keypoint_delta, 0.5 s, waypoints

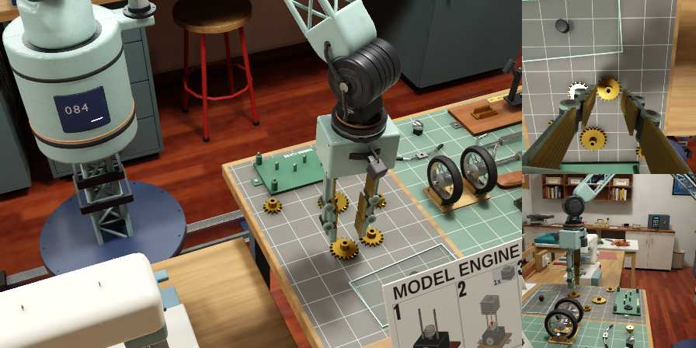R 150 836 786, 0 100 0, -98 0 -22, 46. Camera 907, -1 67 75, 100 1 0

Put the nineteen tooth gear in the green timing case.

R502536501483500495516500502
